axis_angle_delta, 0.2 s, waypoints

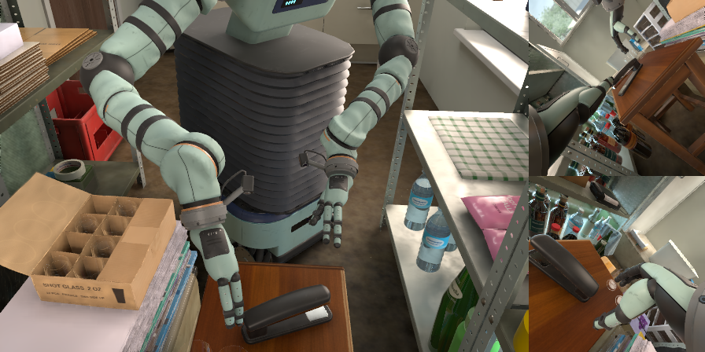R 558 -533 511, 2 5 -100, 91 -41 0, 70, tips 13 -2 105, 18 80 106, 4 81 105. L 526 -270 462, 24 -27 -93, -61 71 -36, 23, tips 47 -87 63, 22 -118 85, 3 -128 86. Camera 919 -778 1012, -63 55 -55, 66 76 0

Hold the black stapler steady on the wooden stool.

right position: 1.5 1.6 1.0; rotation: 0.07 0.10 0.99 1.2; gripper: 7.0; thumb: 0.0 0.0 0.0; index: 0.0 0.0 0.0; middle: 0.0 0.0 0.0
left position: 0.0 0.0 0.0; gripper: 2.4; thumb: 0.0 0.0 0.0; index: 0.1 -0.3 -0.3; middle: 0.0 0.1 0.0
